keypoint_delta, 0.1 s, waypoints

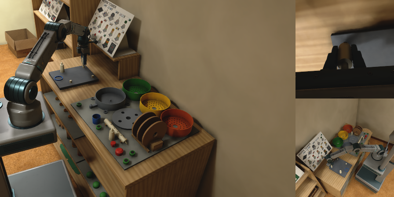R -356 878 1651, 0 100 0, 54 1 -84, 27. Camera 942, 6 57 82, 99 -11 0

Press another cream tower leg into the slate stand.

R498505498507500489494500508
